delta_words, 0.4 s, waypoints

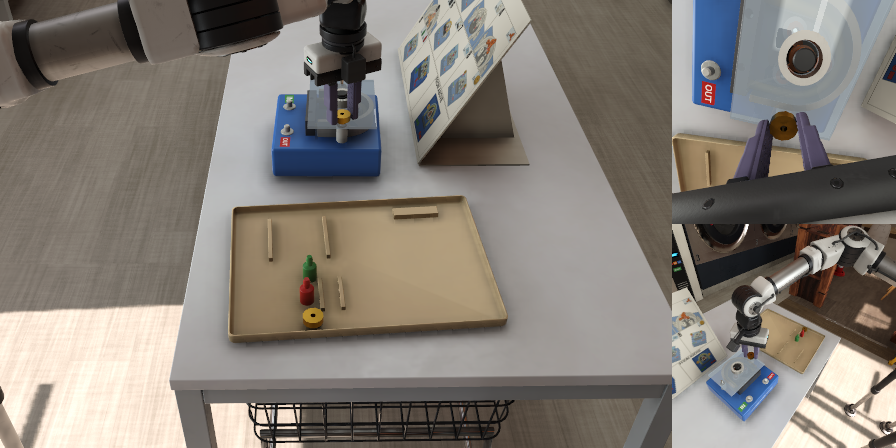R 12 636 1038, 0 100 0, 89 0 46, 26. Base. Camera 750, 0 64 77, 100 0 0

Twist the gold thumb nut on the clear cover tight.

R left 1 down 1 cw 23 open 15 B500500500
